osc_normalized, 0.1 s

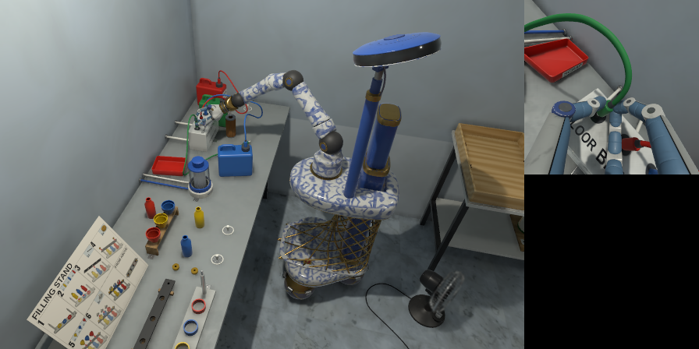R 758 -115 161, 83 31 -47, 38 -92 7, 8, tips 0 -17 145, 7 6 142, -3 9 142. Base. Camera 108 1546 1415, 13 -72 -68, -98 -20 3

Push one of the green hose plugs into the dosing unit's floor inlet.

[0.005, -0.001, -0.018, 0.000, 0.000, 0.000, 0.41, 0.000, 0.000, 0.000, 0.000, 0.000, 0.000, 0.000, 0.000, 0.000, 0.000, 0.000, 0.000]
